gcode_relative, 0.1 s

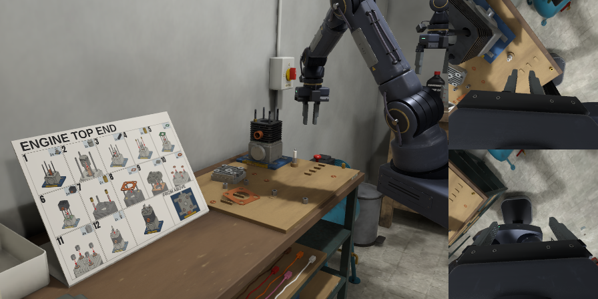R 340 -125 1210, 0 0 -100, 0 -100 0, 110. L 455 276 1030, 0 1 -100, -20 -98 -1, 24. Base. Camera -724 959 1298, 92 -28 -27, -29 -96 0

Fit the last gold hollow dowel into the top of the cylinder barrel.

T2 G91 G1 X-9.4 Y-15.5 Z-14.3 A-0.1 B0.1 C-1.8 S24.1
